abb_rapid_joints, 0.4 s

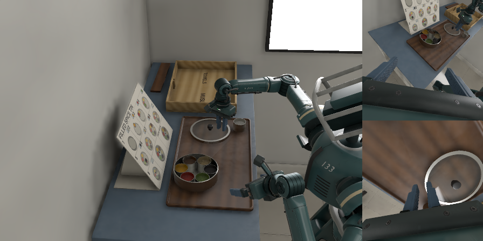R joints 83 89 -76 101 -89 97 -34, 370 -498 100, 1 0 -100, 71 -70 0, 18. L joints 71 48 -28 126 -82 84 11, 388 104 305, 35 -72 -60, -90 -44 0, 110. Torso joints 371. Base. Camera 661 1112 1257, -6 -82 -57, -100 9 -3
T_ROB_R: MoveAbsJ [83.5,89.2,-75.8,100.8,-88.5,97.2,-33.9], vmax, fine, tool0;
T_ROB_R: g_MoveTo 18.4;
T_ROB_L: MoveAbsJ [71.0,47.8,-28.2,125.9,-82.0,83.6,11.3], vmax, fine, tool0;
T_ROB_L: g_MoveTo 110.0;
Set_torso [370.9];
Set_base [0.0,0.0,0.0];

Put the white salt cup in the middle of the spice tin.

T_ROB_R: MoveAbsJ [81.1,103.0,-76.6,100.5,-87.0,94.2,-47.6], vmax, fine, tool0;
Set_base [-0.1,0.0,0.0];
